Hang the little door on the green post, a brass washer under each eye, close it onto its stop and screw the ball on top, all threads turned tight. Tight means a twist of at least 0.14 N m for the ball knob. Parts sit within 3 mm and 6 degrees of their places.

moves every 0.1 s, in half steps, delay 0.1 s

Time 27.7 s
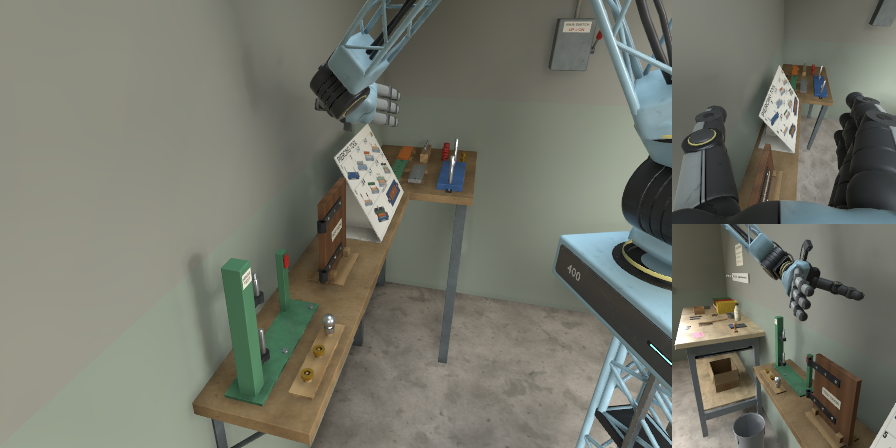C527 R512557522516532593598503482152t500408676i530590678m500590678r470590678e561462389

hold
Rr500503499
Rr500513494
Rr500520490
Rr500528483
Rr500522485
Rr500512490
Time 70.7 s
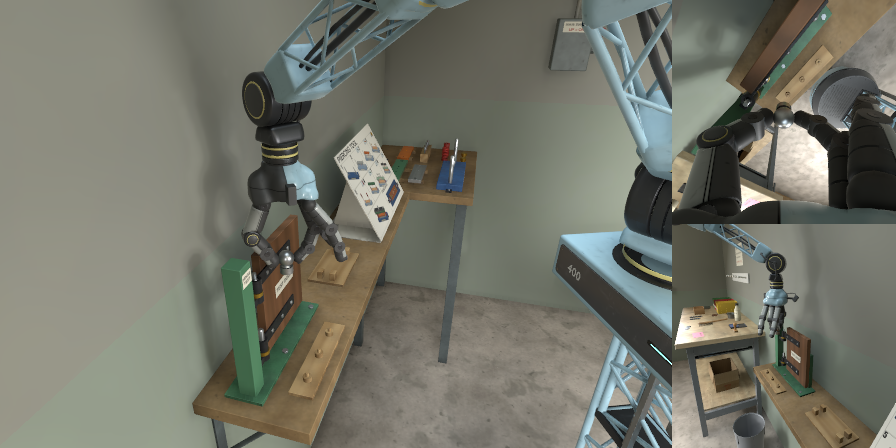C527 R476602427499600498594502535025t500474675i530601674m500522677r470595676e550478358

R436450482502504499500e483522488
R456466490e485518491
R476482493501500502500e492510496
R490492498e498500501
R498498501500500500500e501498502
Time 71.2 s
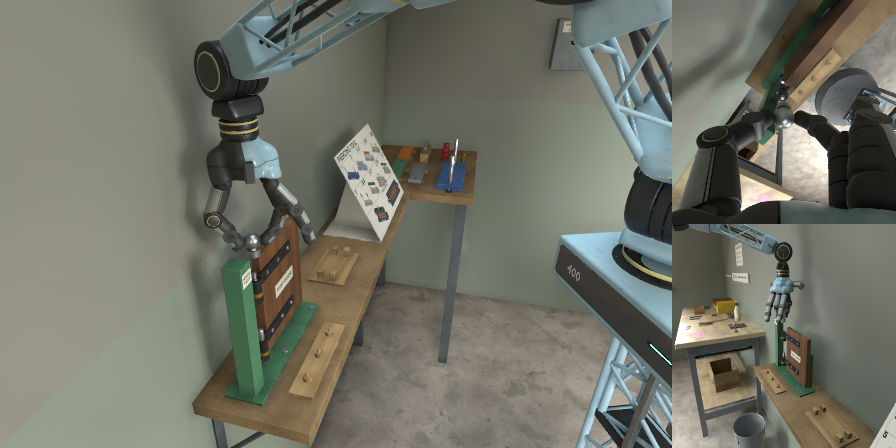C527 R462591423500600500595500533025t500474675i530601674m500522677r470595676e547483355

hold
R500498500
hold
hold
hold
R498512501
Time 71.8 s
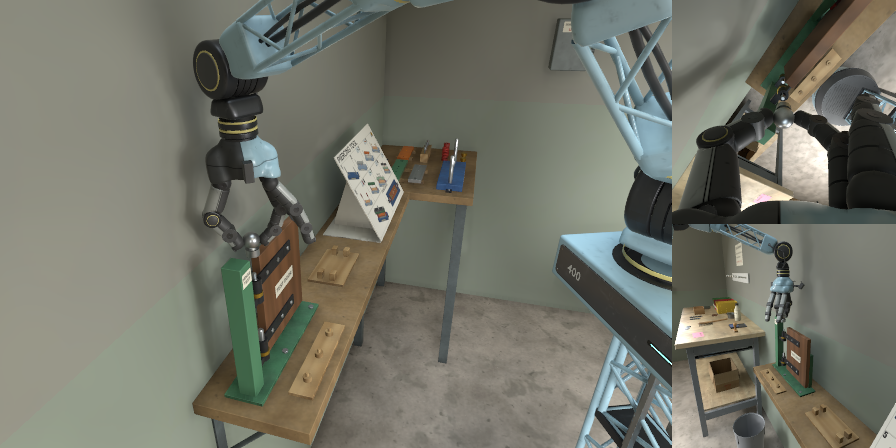C527 R462591423500600500595500533025t500474675i530601674m500522677r470595676e547482355

R500524503
R500536503498500501500
R500538503
R500532503
R500522500
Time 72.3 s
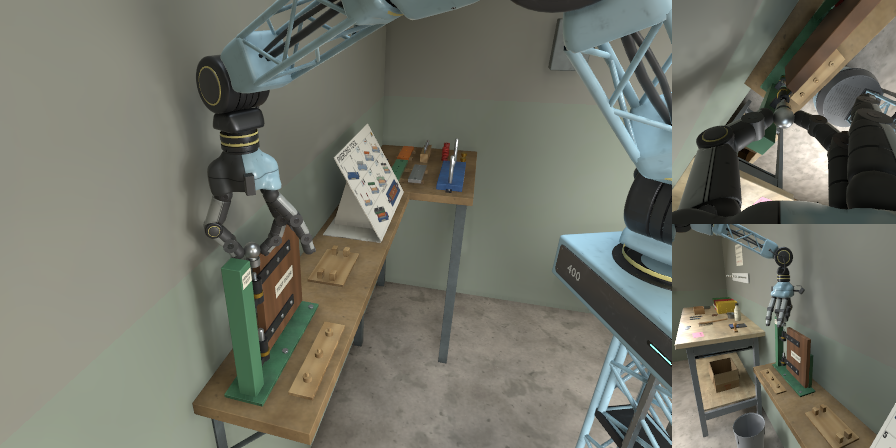C527 R461596423500600499595500533025t500474675i530601674m500522677r470595676e545484356

R499512498
R500510500500500500500
R500510500
R500510500
hold
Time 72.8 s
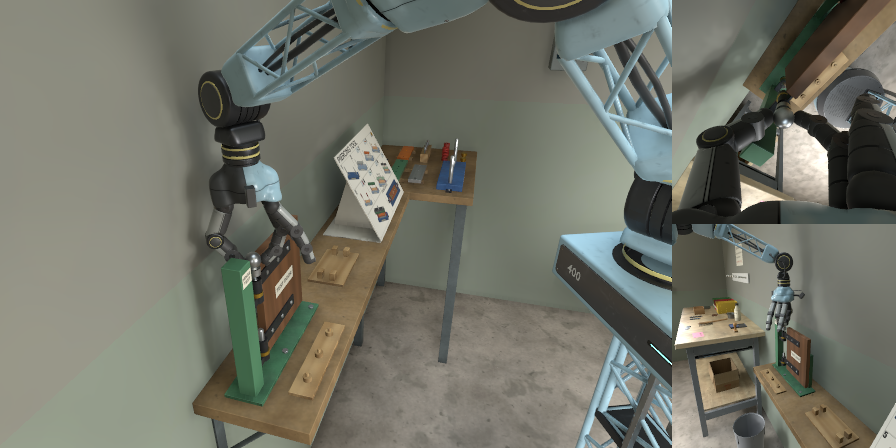C527 R461601424500600499595500533025t500474675i530601674m500522677r470595676e543486356

hold
hold
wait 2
R500500500500512500500
R500502500502526499500
R500502500502536499500
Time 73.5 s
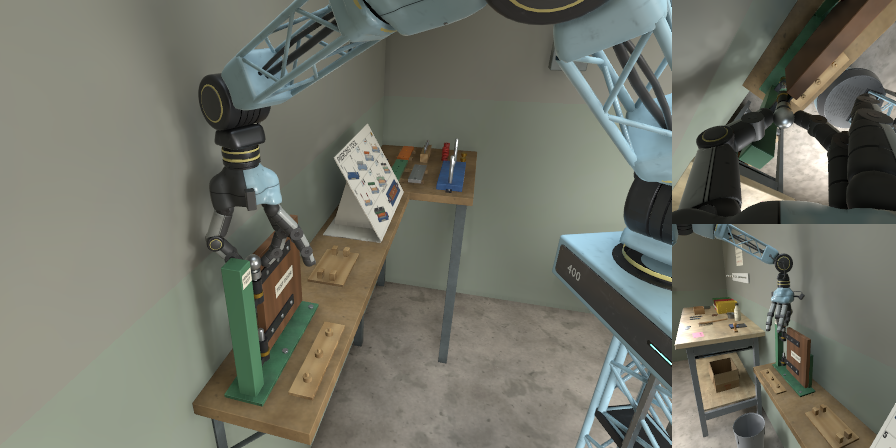C527 R461602423500600499595500532025t500474675i530601674m500522678r470595676e543486356

R501502502502538499500
R501502502500536500500
R501502502500530500500e494516484
R501498502500518500500
R501496502
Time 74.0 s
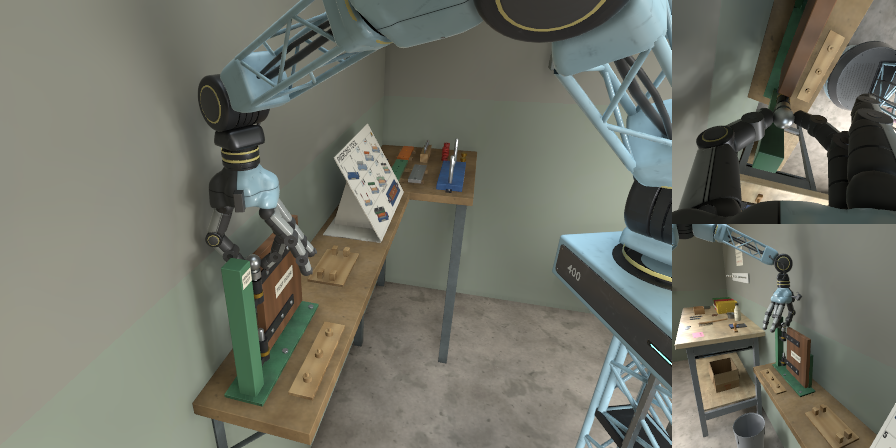C527 R461602423500600500600500501025t500474675i530601674m500522677r470595676e542490352

R501494502500502500500
hold
hold
R501498502t500505498i500505497m500492497
R500500503t500502499i500502499m500497499
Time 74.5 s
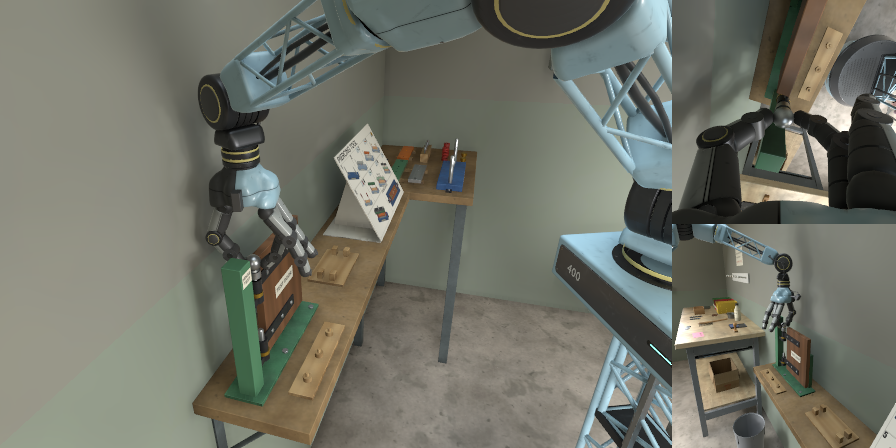C527 R461602423500600500600500497025t500474675i530601674m500522678r470595676e542491351

R500496516t500499500i500501500m500501500
R498492525i500499500
R483490524t500499500m500501500
R468494508t500498500i500502499m500502500r500504498
R469500484t500499500i500511493m500503500r500515492
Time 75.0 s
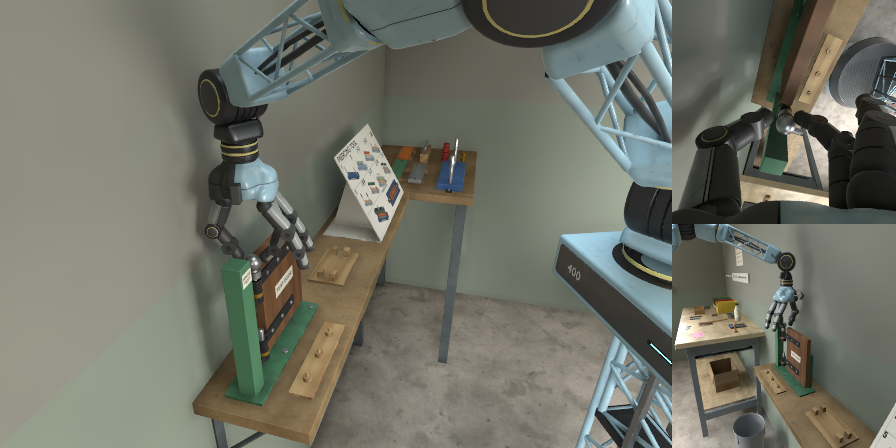C527 R459601427500600500600500497028t500473675i530601674m500524678r470595676e540491354

R476502465i500511493
R487502449i500508494m500494499
R491504442i500506496m500488498
R509506461m500482497
R532504489m500482496
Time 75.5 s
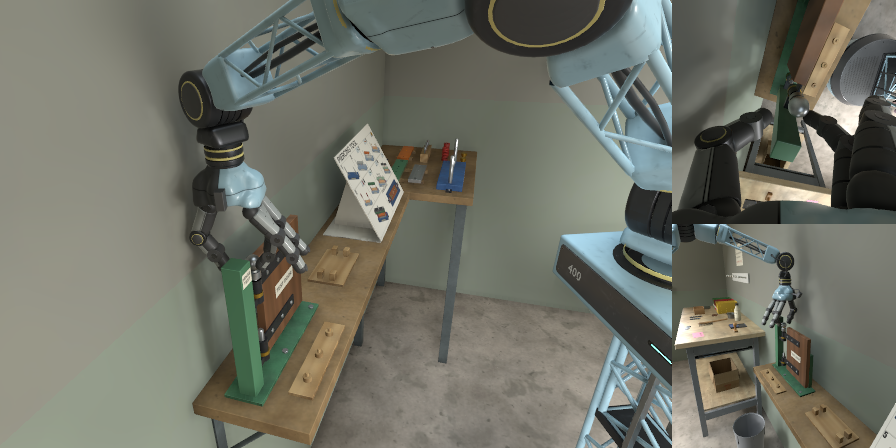C527 R456600419501600500600499498038t500472675i530610669m500533679r470610668e540492351

R549500503m500489497e527480486
R551498505i500502498m500497499r500502499
R534502516i500507495m500504501r500508494
R516502536t500499500i500505496m500506502r500510492
R508502551m500506502
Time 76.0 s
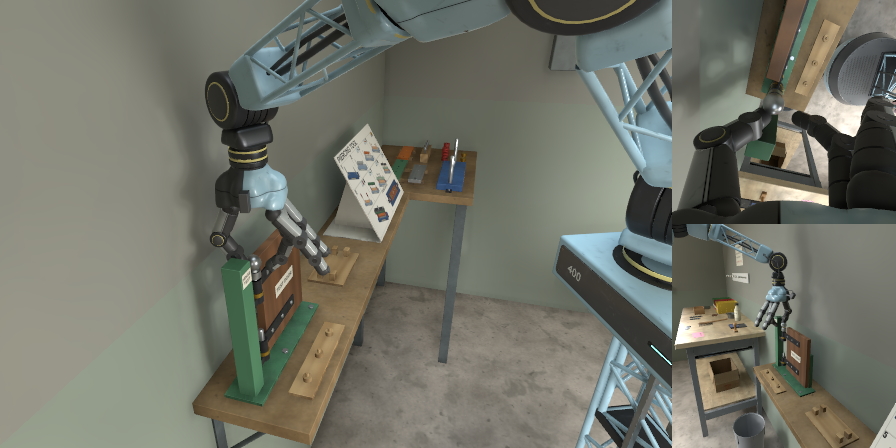C527 R465601419499600500600501498030t500468676i530613667m500522676r470614665e546488348

R506502555t500505499i500505496m500503501
R493504539t500510499i500505496r500502499
R473504514t500512498i500505496
R455502496t500508499i500505496
R454500494t500502500i500505496r500501499
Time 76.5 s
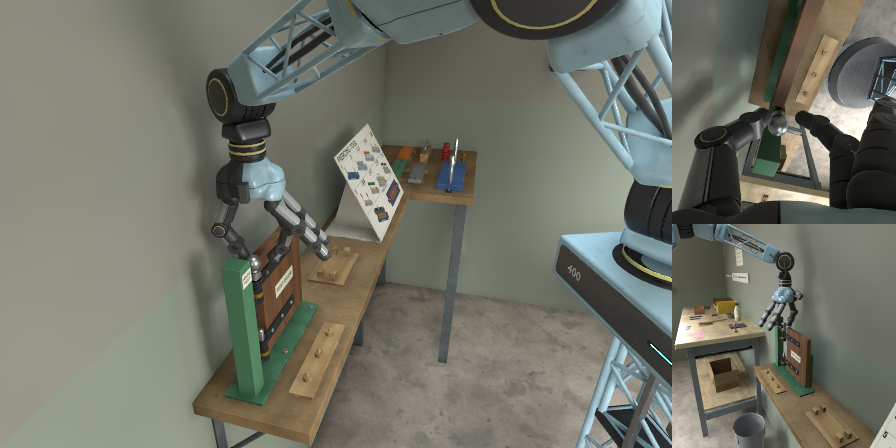C527 R463601428500600500600500497032t500471676i530618663m500526678r470621660e542489354

R466500481t500498500i500505496r500502498
R478500467r500503498
R485502450
R491504445m500488498e513504469
R509504461m500482497
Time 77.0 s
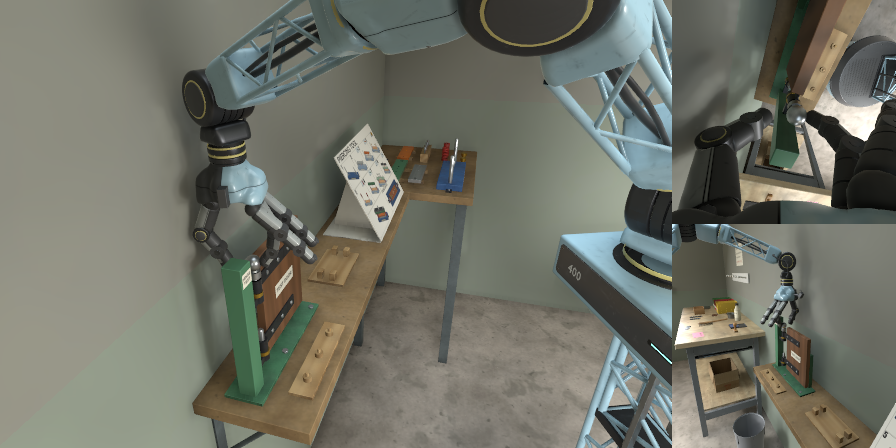C527 R456600423501600500600499497045t500472675i530623658m500540680r470624658e539493353

R532504489m500481496
R549500503m500489498
R550498508m500500501
R532498517i500501499m500505501r500501499
R516500536m500506501
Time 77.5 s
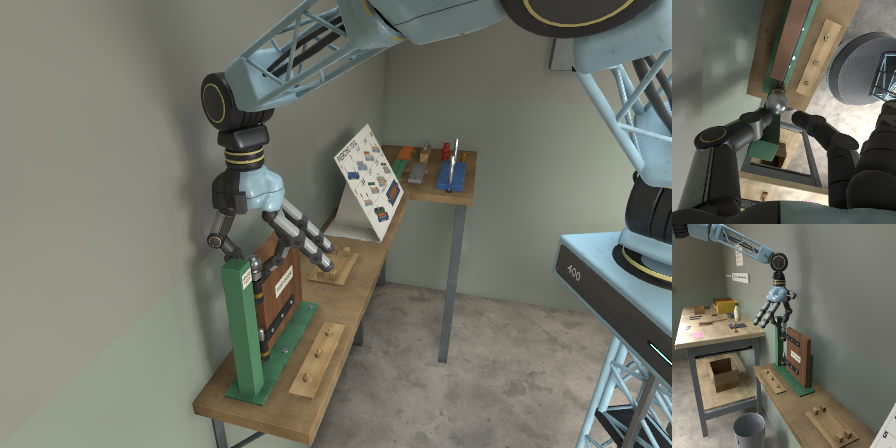C527 R463601419500600500600500497026t500471675i530624658m500521677r470624658e545489348

R508502551t500502500
R506502555t500506499
R492504538t500510499
R473504514t500512498
R456502497
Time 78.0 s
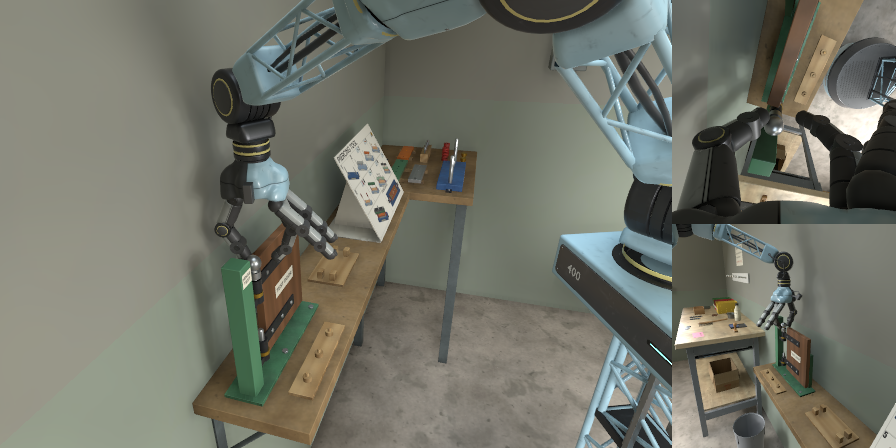C527 R465601428500600500600500497035t500468676i530625657m500526678r470625657e543488354

R455500493t500501499
R466500481t500498500e487522490
R479500465
R487502449m500494499
R491502445m500488498
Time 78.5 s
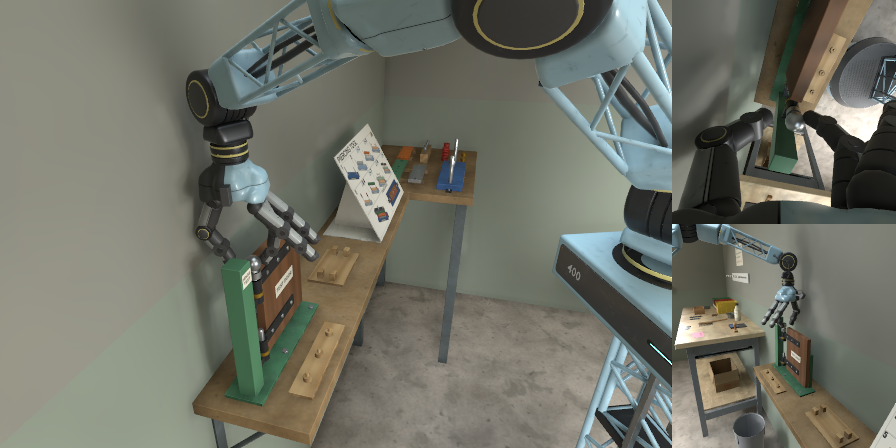C527 R457601425501600500600499497043t500472675i530625657m500539680r470625657e539493353

R509504464m500482497
R528504490m500482497
R531500503m500488498
Rm500499500
Rm500505501
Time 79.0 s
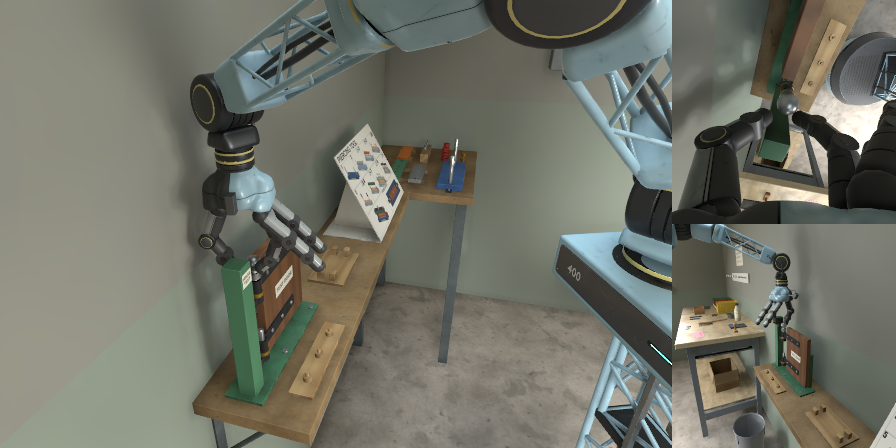C527 R460601419500600500600500497026t500472675i530625657m500521677r470625657e543491349

hold
hold
hold
R518500500m500501500
R537500504
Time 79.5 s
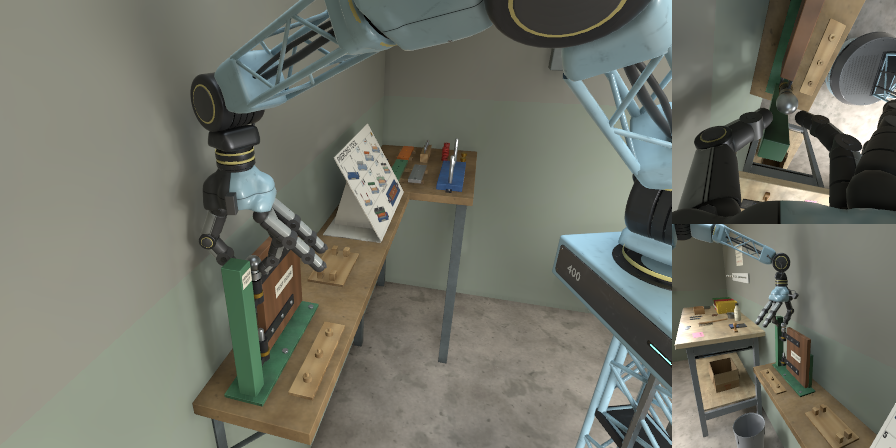C527 R460601419500600500600500497031t500472675i530625657m500526678r470625657e543490349

R535498520
R518498537
R508502551
R506502555t500506499
R494502536t500510498e476516515
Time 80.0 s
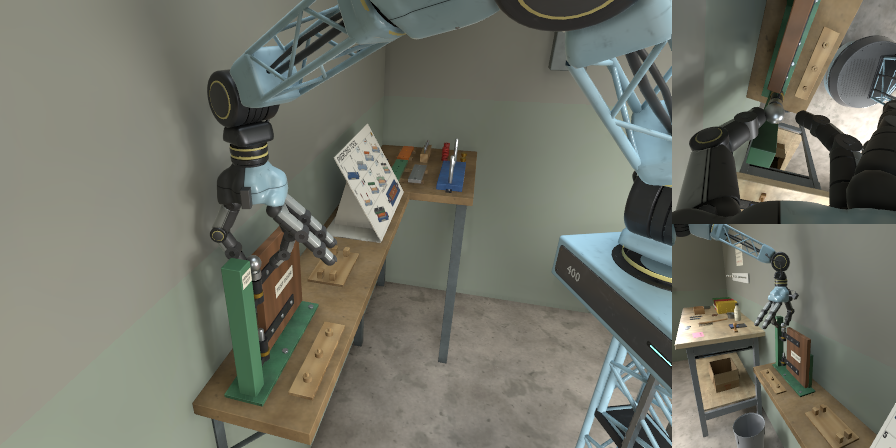C527 R465601424499600500600501498040t500463677i530625657m500526678r470625657e545487351

R472504513t500512498
R455502498t500508499
R455502496t500501500
R468500483
R479500465t500497501
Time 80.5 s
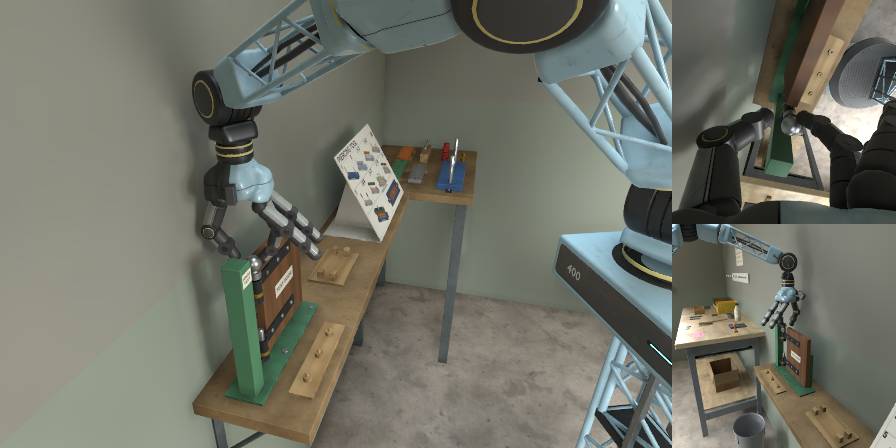C527 R458601428501600500600499497030t500474675i530625657m500527678r470625657e539492354

R486502449
R491504445m500488498
R509504461t500499500m500482497
R532502489m500482497
R549500503m500489498e527480486
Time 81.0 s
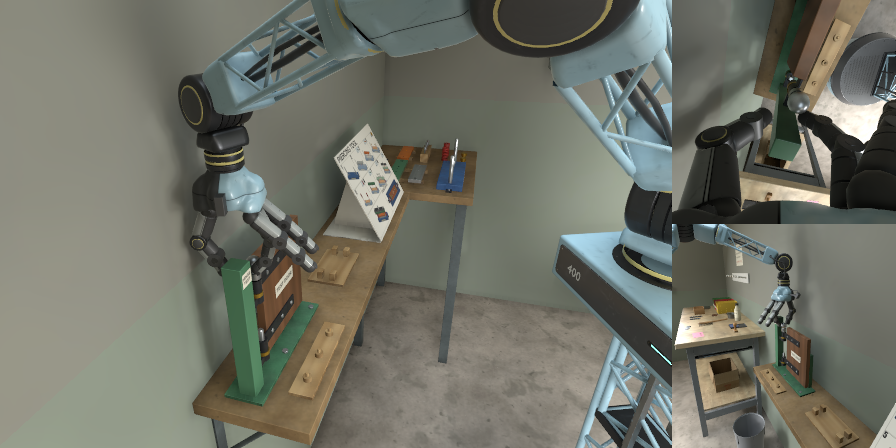C527 R457601418501600500600499497032t500471676i530625657m500527678r470625657e541492350

R549498506m500499500
R532500517m500505501
R516500536
R508502551
R506502555t500506499
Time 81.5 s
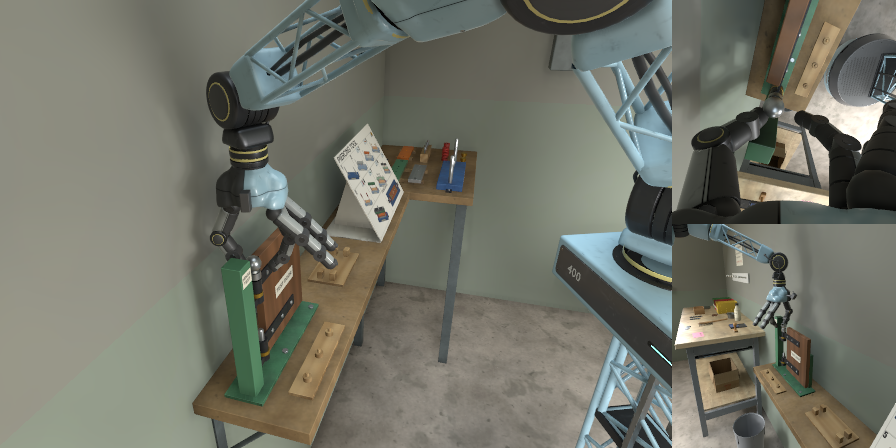C527 R465601420499600500600501498036t500466677i530625657m500525678r470625657e545488349

R492504538t500511498
R473504514t500512498
R456502497
R454500494t500501500
R466500481t500498500
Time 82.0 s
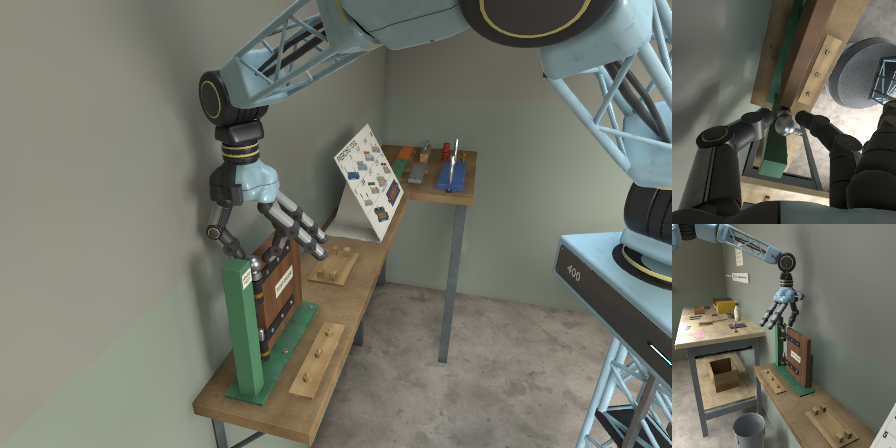C527 R459602428500600500600500497029t500474675i530625657m500526678r470625657e540491354

R479500465
R487502449m500494499
R491504445m500488498
R508504462m500482497e518496472
R532502489m500482496
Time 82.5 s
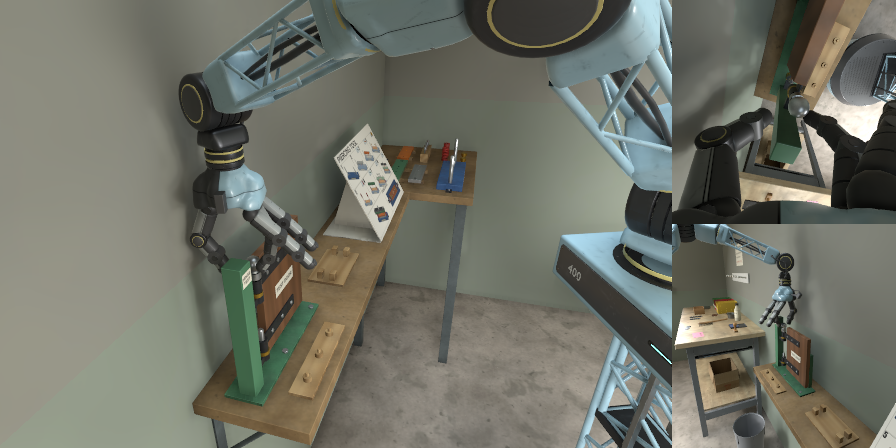C527 R456601419501600500600499498039t500472676i530625657m500534679r470625657e540493351

R549500503m500488497
R550498508m500498499
R534500519m500504501
R516500536m500506502
R508502551m500505502
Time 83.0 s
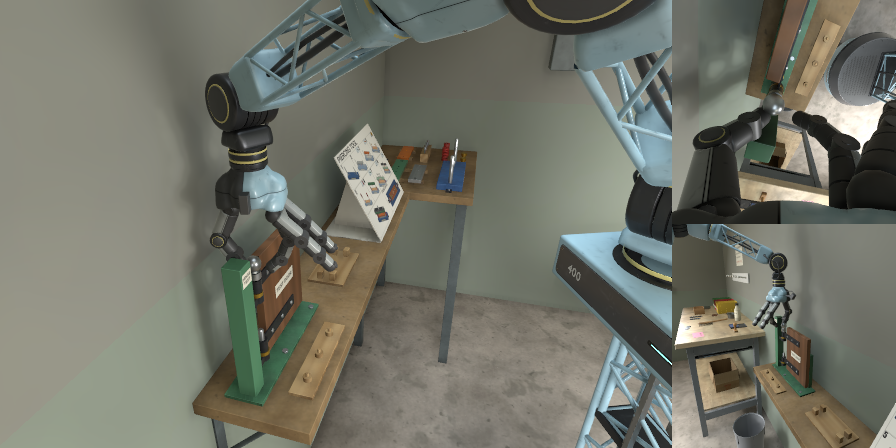C527 R465601420499600500600501498032t500468676i530625657m500523677r470625657e546488349

R506502555t500506499
R493504539t500510498
R473504514t500512498
R456502497
R454500494t500501500
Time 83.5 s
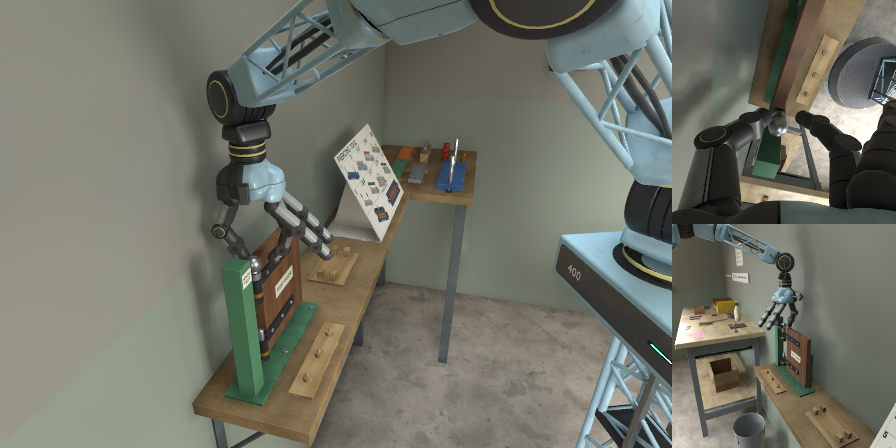C527 R462602428500600500600500497031t500472675i530625657m500526678r470625657e541489354

R466500481
R478500464t500497501e499514480
R487502449m500494498
R491504445m500488497
R509504464m500481496
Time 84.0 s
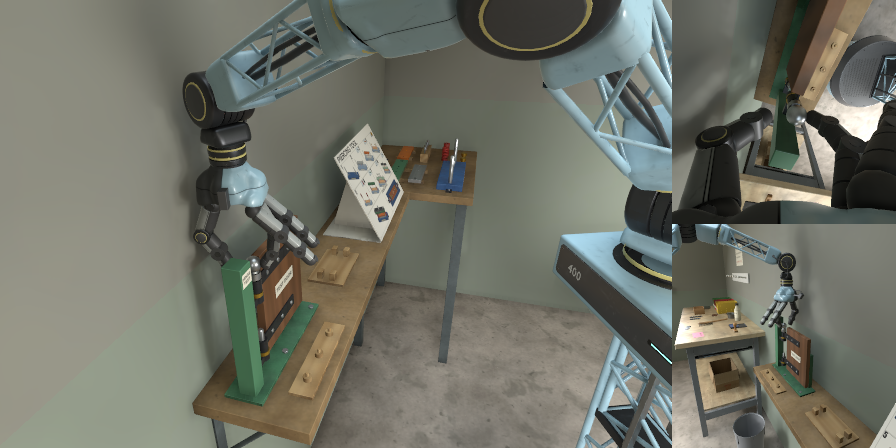C527 R456601423501600500600499497045t500472676i530625657m500540680r470625657e539493352

R528502490m500482497
R531500503m500488498
Rm500496500
Rm500504501
Rm500506502
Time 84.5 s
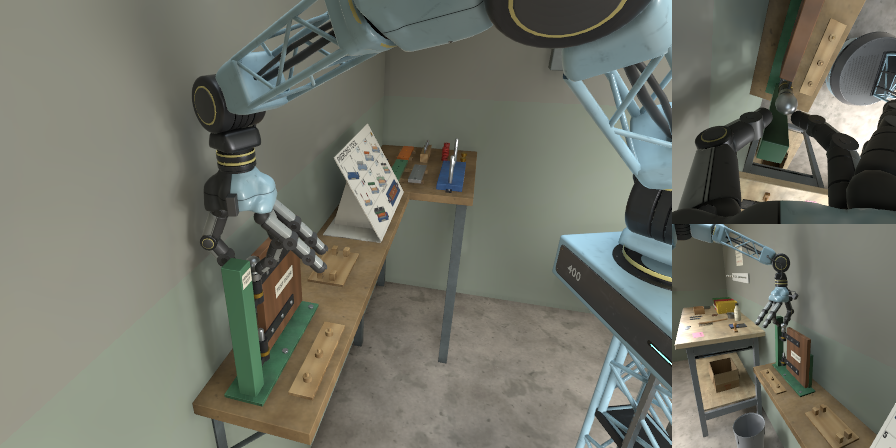C527 R460602419500600500600500497025t500471676i530625657m500520676r470625657e543490349

R500498500m500506501
hold
hold
hold
R500498500
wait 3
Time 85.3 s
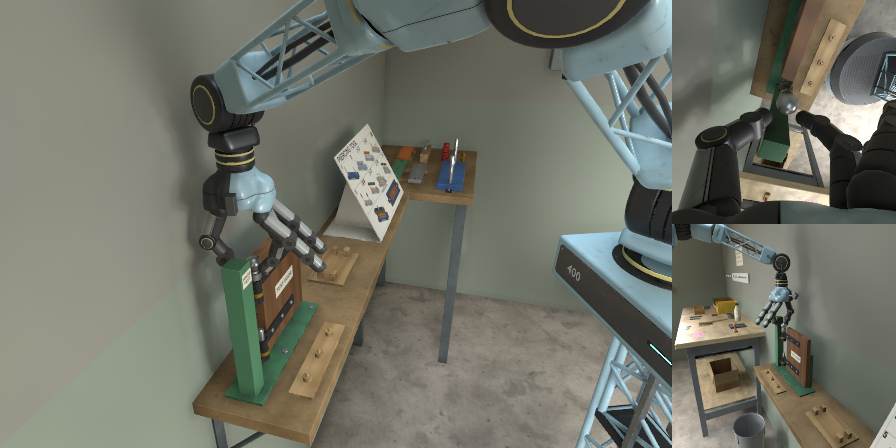C527 R460601419500600500600500497032t500471676i530625657m500527678r470625657e543490349

R520500502
R538500505
R535500520
R518500537
R506502552t500504499
R506502555t500507498
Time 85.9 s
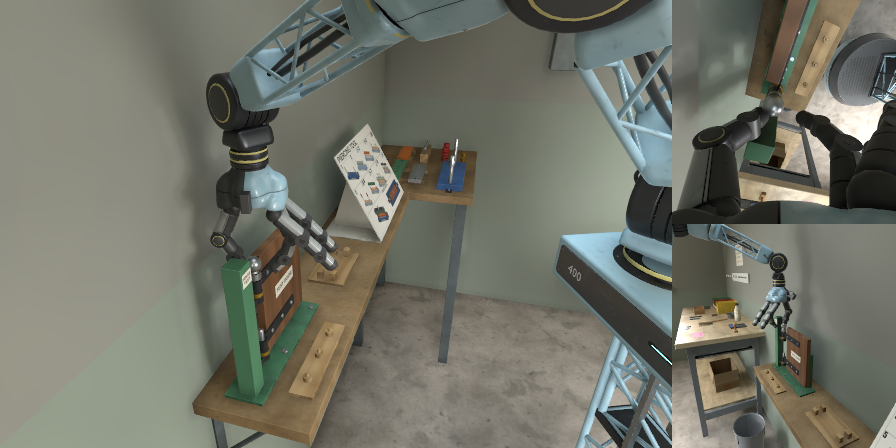C527 R465601420499600500600501498038t500465677i530625657m500527678r470625657e545487350

R494504536t500511498
R472504510t500511497e474524506
R453502497t500508498e473530502
R454500494t500501500
R466500484t500498501
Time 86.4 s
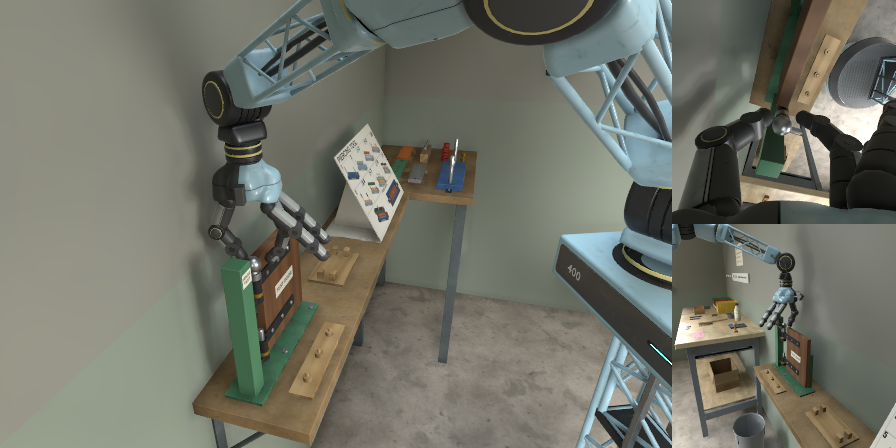C527 R460602428500600500600500497030t500474675i530625657m500527678r470625657e540491354

R479500465t500497501
R487502449m500493499
R493502444m500487498
R511504463m500481497
R532504492m500481496
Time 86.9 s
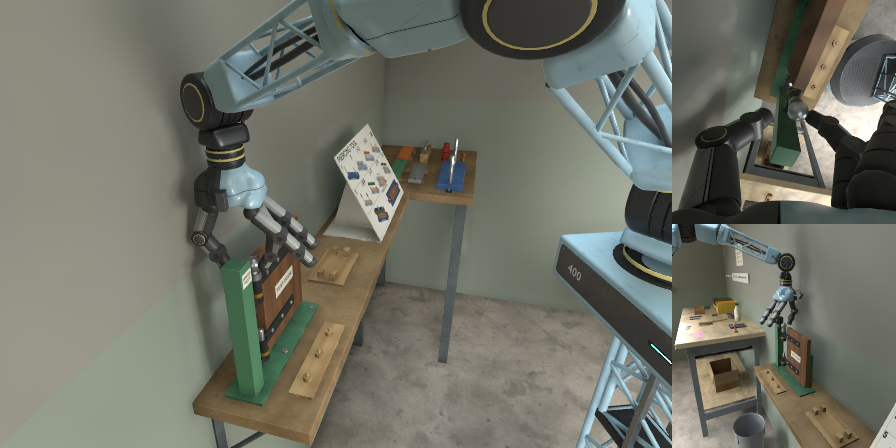C527 R456601422501600500600499497045t500472676i530625657m500540680r470625657e540493351

R548500505m500488497
R549498506m500497499
R534500516m500505501e512488498
R518500534m500507502
R508502551
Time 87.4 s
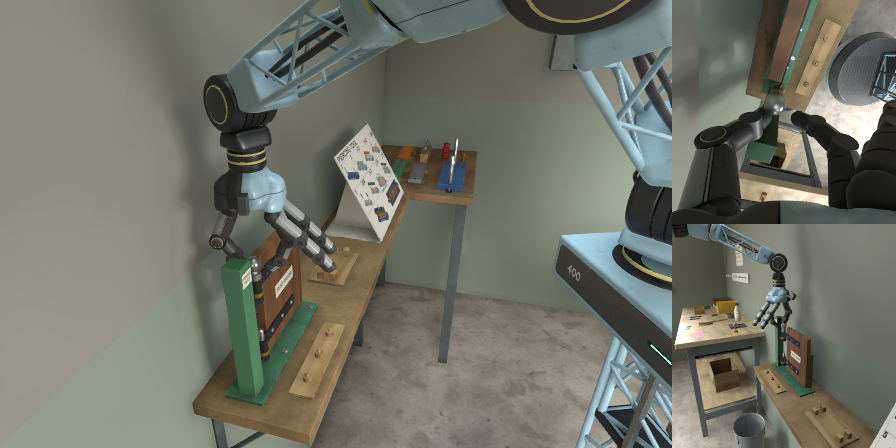C527 R465602419499600500600501498028t500469676i530625657m500521676r470625657e546488349

R506502555t500506499
R493504539t500510498
R473504514t500511498
R455502498t500508498
R454500494t500501500
